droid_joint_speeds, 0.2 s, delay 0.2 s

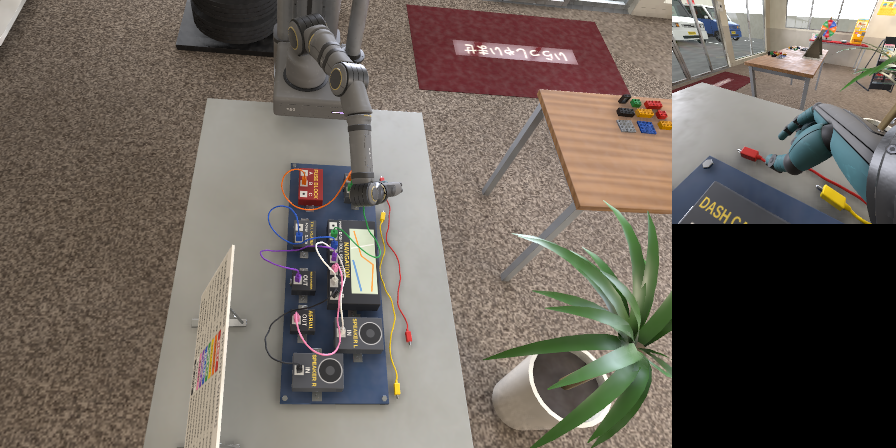R joints -28 74 -20 53 -115 -92 98, 431 266 59, -65 -2 -76, -3 100 0, 15, tips 12 20 104, 13 59 105, 5 36 62. Torso joints 580. Base. Camera 1259 -26 1184, -51 10 -85, 1 99 11

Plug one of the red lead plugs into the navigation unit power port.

[-0.17, -0.14, 0.03, 0.61, 0.01, 0.27, -0.40, 0.81, 0.000, 0.000, 0.000, 0.000, 0.000, 0.000, 0.000, 0.000, 0.000, 0.000, 0.000, 0.000, 0.00]
